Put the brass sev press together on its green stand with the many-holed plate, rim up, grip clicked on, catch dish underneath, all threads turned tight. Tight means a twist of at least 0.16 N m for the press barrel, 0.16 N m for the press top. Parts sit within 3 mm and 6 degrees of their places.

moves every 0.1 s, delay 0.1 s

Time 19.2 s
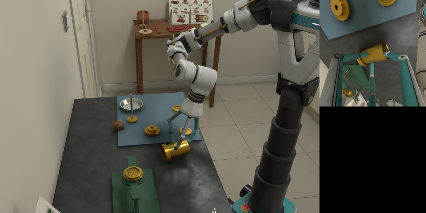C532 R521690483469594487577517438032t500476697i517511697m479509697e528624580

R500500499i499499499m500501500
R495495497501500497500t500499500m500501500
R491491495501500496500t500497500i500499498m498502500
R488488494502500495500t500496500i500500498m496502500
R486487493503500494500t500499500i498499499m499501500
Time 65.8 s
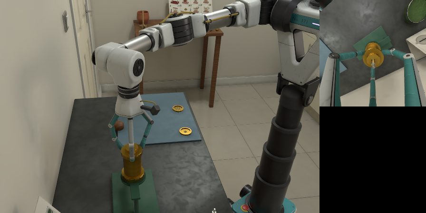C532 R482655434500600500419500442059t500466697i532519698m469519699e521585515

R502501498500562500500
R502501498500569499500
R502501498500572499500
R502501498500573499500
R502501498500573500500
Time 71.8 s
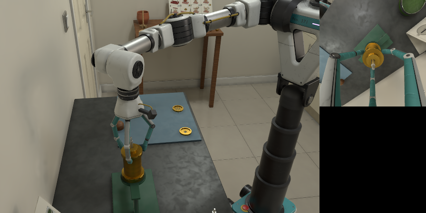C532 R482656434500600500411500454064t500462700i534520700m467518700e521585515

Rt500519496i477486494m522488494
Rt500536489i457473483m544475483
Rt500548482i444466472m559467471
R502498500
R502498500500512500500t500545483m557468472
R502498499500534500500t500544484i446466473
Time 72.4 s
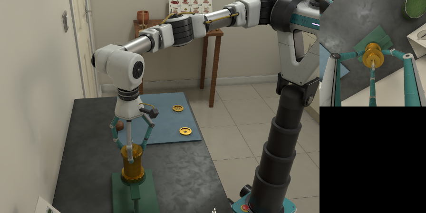C532 R482656434500600500414500449059t500466698i531519699m468519699e521585515

R502498499500556500500t500543484
R502498498500569500500
R502498498500574500500
R502498498500576500500t500544484i444466473m557466472
R502498498500576500500
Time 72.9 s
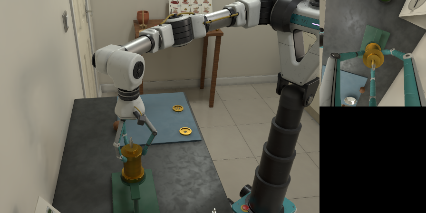C532 R482656434500600500401500515059t500466698i532519699m468519699e521586514

R501498498500576500500
R501498498500576500500e503504495
R501498499500576500500
R501498499500577500500
R501498499500577500500
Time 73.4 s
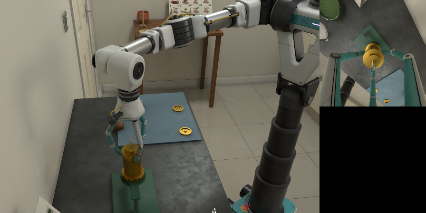C532 R482656433500600500453500588059t500467698i532520699m468519699e522587514

R501498499500577500500
R501498499500576500500
R501498500500576500500
R501498500500576500500
R501498500500576500500
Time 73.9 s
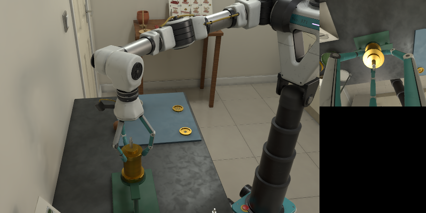C532 R481657433500600500562500579059t500467698i532519699m469520699e522587513

R502498500500576500500
R502498500500576501500t500543485i443467472m556464471
R502498500500576501500
R502498500500576501500e501505499
R502498500500576500500
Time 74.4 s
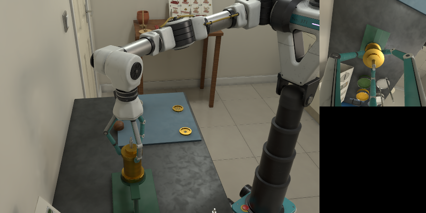C532 R481657433500600500599500486059t500466698i533519699m469519699e522588513

R502498500500577500500
R503498500500577500500
R503498500500577501500
R503498499500576501500
R503498499500567501500t500523494i469482490m530481490
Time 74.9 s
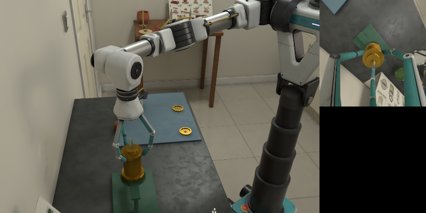C532 R481657434501600500537500407059t500466698i532519699m469519699e522590514

R502498499500550500500t500501500i500500501m501500500
R502498499500531500500t500499500i501501500m500501500
Ri501501500m499502500
R502498500500495500500t500500499i501502500m499501500
R501498500500470500500t500499500i502502500m498501500
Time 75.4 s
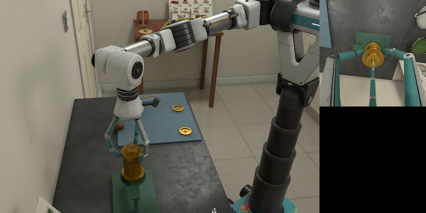C532 R481657434500600500473500404065t500462698i534520700m467520699e522590514

R501498500500448500500t500496500i503502500m497502500
R500499500500436501500t500496501
R501499499500431501500t500496501m498501500
R501499499500430501500t500499501
R501498499500429500500
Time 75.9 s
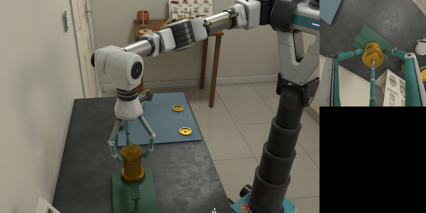C532 R481657433500600500534500406073t500457699i537522699m464522699e522589514

R502498499500429500500
R502499499500429500500
R502499499500429500500
R502499499500429501500
R503499499500428500500
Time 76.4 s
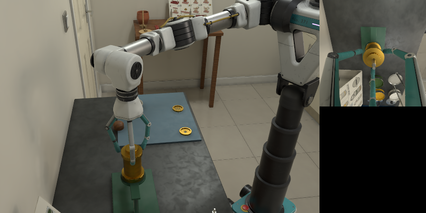C532 R481656433500600500594500466073t500457699i537522699m464521699e522588513

R503498499499437500500t500505500i495497500m504497500
R502498500500453500500i491495500
R502498500499471500500t500505500i496497500
R502498499500485501500t500505500i501499500m504498500
R502499499500503501500t500505500m500501500e502504498
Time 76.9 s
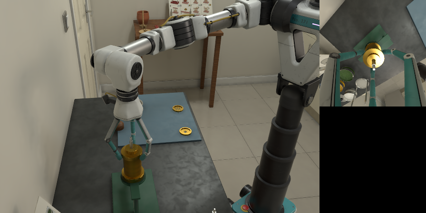C532 R481656433500600500586500550065t500462699i534521700m466519699e522587513

R501499500500526500500t500512497i483489496m516491497
R502499501500544500500t500528491i459476486m537478487
R502499502500555500500t500543483i440467472m555468473
R502499502500559500500t500544483i439467471m556468472
R502498501500561500500t500543484m556470473
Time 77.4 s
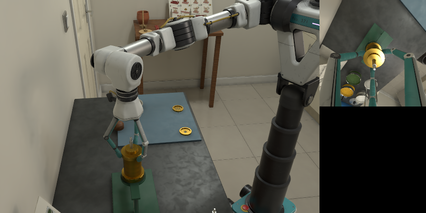C532 R481657433500600500598500520059t500467698i535520699m469517699e522588513

R503498501500561500500
R504498501500561500500t500542485
R504498500500556500500m557471473
R504498500500547500500
R504498499500538500500
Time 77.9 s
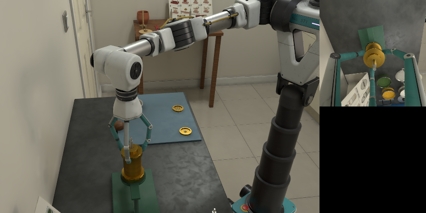C532 R480657434500600499581500442059t500468698i534520699m469516699e522589514

R504498499500532500500
R504498499500529500500i439470472
R505498499500529500500
R505498499501526500500i437472472m554468473
R502498500500496500500
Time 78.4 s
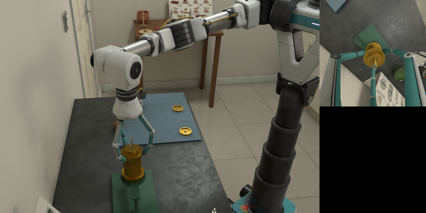C532 R480657434500600499546499411059t500468698i536518699m471519699e522589514

Ri436473472
Ri435475472m552466473
R502498499t500541485i438471472m555469473
Ri438469471m557471472
Rt500530491i455477484m542479484
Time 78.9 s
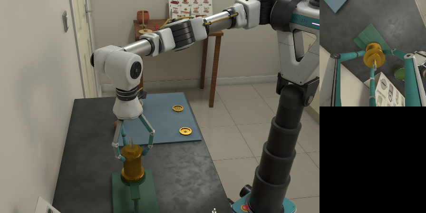C532 R481657434500600499549499413059t500468698i534522699m468516699e522589514

Rt500509499i486493498m513494498
R502497499t500499500i501500500m499500500
Rt500499500i501501500m499500500
R502494499t500499500i501501500m499501500
R502482499t500499500i501501500m499501500
R502466501500498500500t500496501i497496500m501502500
R500449506500496501500t500496502i496496500
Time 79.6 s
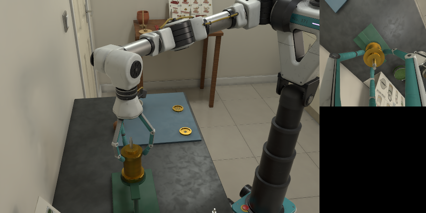C532 R481655434500600499549499413065t500464698i537523699m466517699e522589514

R498440516500493500500t500503500i495496499m506498499
R493445533500491500500t500500501i499499500m500500501
R490459549500490500500m499501501
R486480563500490500500
R484499569501490500500
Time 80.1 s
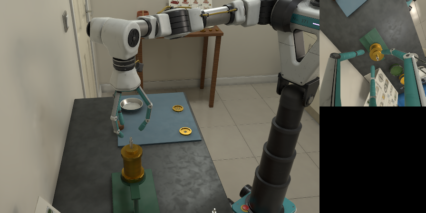C532 R478636442500600499557499418063t500462700i533519699m468519700e518580522

R484514570501489500500t500500499
R485524569501489500500
R486530567500489499500
R486534565500490499500
R486537564500490500500
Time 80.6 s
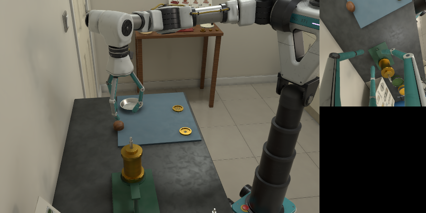C532 R472641469499600499568500427064t500462699i533519699m467519700e512586548

R486539562501490500500
R486541561501490500500
R486542560500489500500
R487544560500489500500
R487545559500489500500
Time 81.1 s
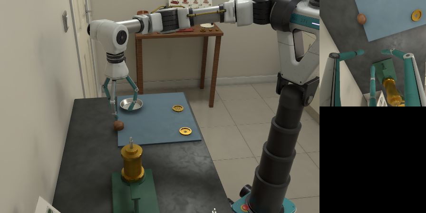C532 R466655491500600499577500436064t500462699i533519699m467519700e514593569

R487546558500490500500
R487547556500490500500
R488548555500490500500
R489547552500490501500
R491542543500492501500
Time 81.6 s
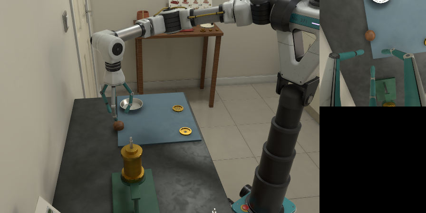C532 R460674515500600499585499448064t500462699i533519699m467519700e518598584

R493533532500494501500
R496520519
hold
hold
R502500500
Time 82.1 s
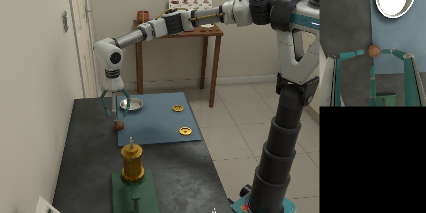C532 R456688529500600499590500456064t500462699i533519699m467519700e521601590

hold
R502499500500499500500
R503505501
R505516503501500500500
R505525504501500500500
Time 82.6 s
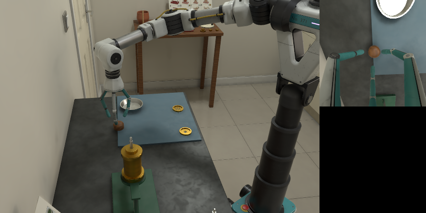C532 R456689529500600499590500457064t500462699i533519699m467519700e521601590

R504529503m501499500
R502524501t500506500i495497500m506497500
R502515501t500511500i490494500m510494500
R501506500t500512500i490494500m511494500
Rt500501500i498499500m502498499
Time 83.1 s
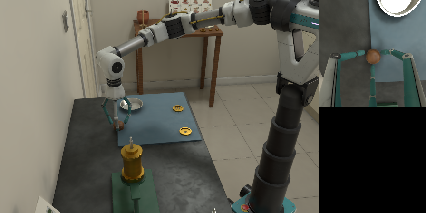C532 R457699531500600500590500457053t500467699i529516699m472516700e522605589

Rt500511497i484491495m516490495
R502499500t500529490i463479484m537479484
Rt500545481i447470470m554469470
Ri447469470m554469469
Rm553468469
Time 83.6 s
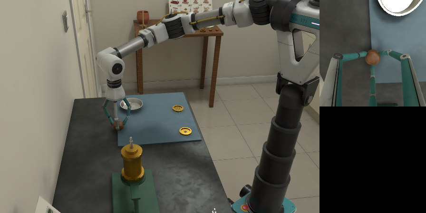C532 R457700531500600500590500457040t500474698i523514699m478514699e522605589

Rt500540484i447468470
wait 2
R503488496500499500500
R504477490500497500500
R507465478500493500500
R510457465500489500500
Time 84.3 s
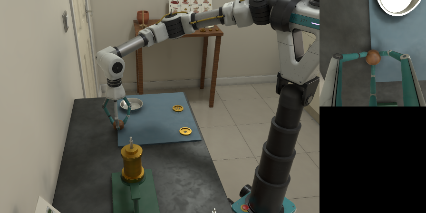C532 R457697530500600500591500458039t500475697i523514698m478514699e522604589

R513453455500486500500
R515451449500484500500
R516451446500484500500
R516452445500484500500
R517453444500484500500
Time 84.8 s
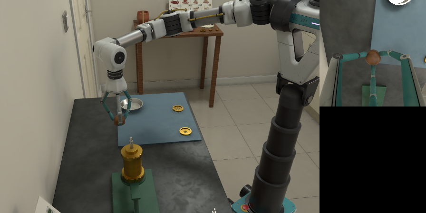C532 R461680513500600500597500475039t500475697i523514698m478514699e518600582

R517454443500484500500
R517454443500484500500
R517454443500484500500
R516455442500484500500
R516456442500483500500
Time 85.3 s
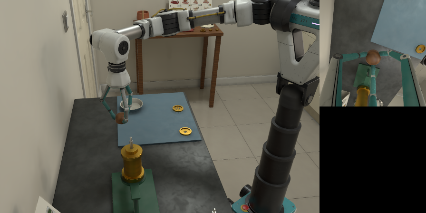C532 R467662491500600500600500497039t500475697i523514698m478514699e514595567

R517457441500484500500
R518458441500484500500i446469469m553467468
R518459440500484501500
R518460439500484501500
R518462438500484501500
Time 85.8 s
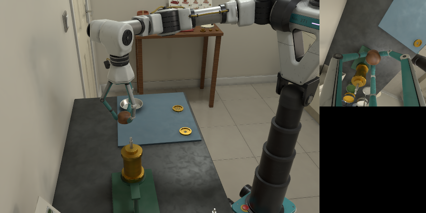C532 R473648470501600500599499517039t500475697i523514698m478514699e512587546

R518464437500484501500
R519470437500484501500
R519477439500485501500
R516491450500487500500
R511504465500490500500
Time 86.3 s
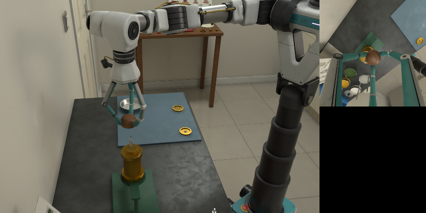C532 R480633442500600500592500540039t500475697i523514698m478514699e517577522

R506508481
R503506492499497501500
R502502498t500539485
hold
hold
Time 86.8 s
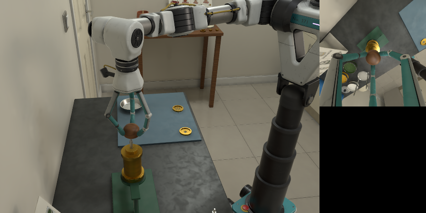C532 R482635433500600500588500548039t500475697i523514698m478514699e521576513

hold
R502500500
R502502500
R502504501
R501506501
R501506501
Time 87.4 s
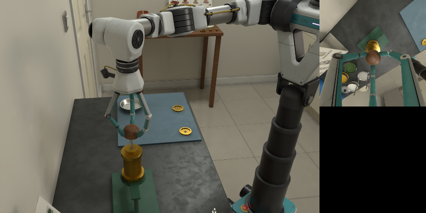C532 R482636433500600500588500548039t500475697i523514698m478514699e521577513

R501506500
R501506500
R502506500
R502507500
R502507500
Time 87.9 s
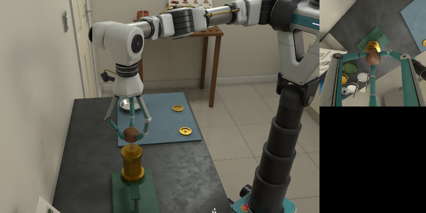C532 R482639433500600500588500548039t500475697i523514698m478514699e521578514

R502507500
R502506500
R502506500
R502507500
R502509500
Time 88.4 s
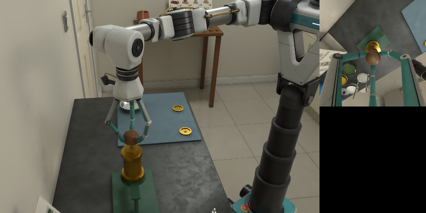C532 R482641433500600499588501548039t500475697i523514698m478514698e521580514

R501512500501500500500
hold
hold
R502511500t500542483i447469471m552469471
hold
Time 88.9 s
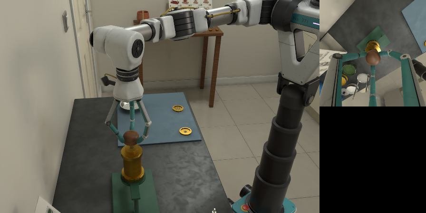C532 R482642433500600499588501548039t500474697i523514698m478513698e521580513

hold
R502507500
R502502500
R502498500
R502495500
R502494501
hold
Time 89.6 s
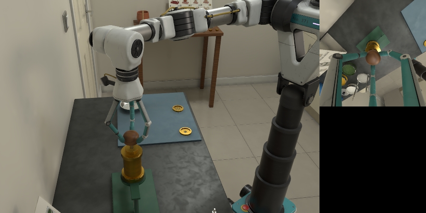C532 R482641433500600500588500548039t500475697i523514698m478513698e521580513

hold
hold
hold
hold
R502499500
R502500500t500532489i458476481m541475480
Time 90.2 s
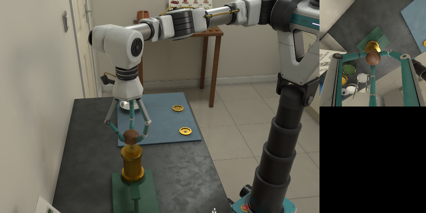C532 R481641433500600500588500548039t500475697i523514698m478513698e521579513

R502501500t500511497i485491496m515491496
R502501500t500499500i501500500m500500501
Rt500499500i501500500m499500500
Rt500499500i501501500m499500500
Rt500499500i501501500m499501500
R502497500t500494501i504502500m494503500
R502485500t500491501i505503500m492504500
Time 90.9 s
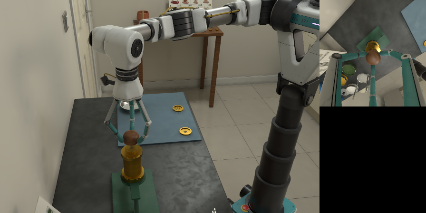C532 R481641433500600500588500548046t500472697i526516699m476515699e521580513

R503471502t500499502i498498500m502498500
R504463513500504501500t500509501i491494500m510494500
R505464528499509503500m510494500
R505476548499514505500t500511500i490494500m509495500
R506490563498517506500t500509498i490494497m511493497
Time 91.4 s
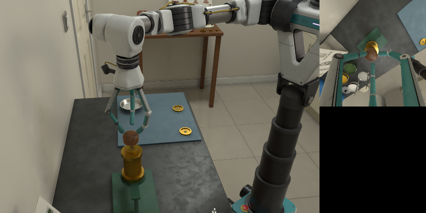C532 R482632436499600500589501545037t500474699i522512699m479512699e519576517

R507504571498518506500t500526491i469482487m532481486e481523580
R508512574498519505500t500502501i500500501m500500501e487525582
R509518574498519505500t500508499i491495498m508495498e493524579
R508520573498519505500t500490504i511508505m488508505e498518578
R508522572497519505500i508505503
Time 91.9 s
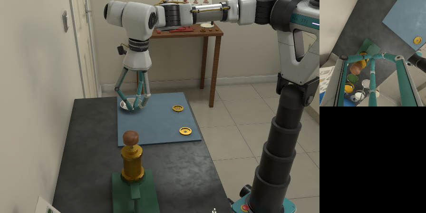C532 R483633463490599498597511522007t500488698i508504697m492504697e512583548

R508524571497519505500
R508526571497519505500
R508527571496518505500
R508528571496518505500
R507528570495518506500
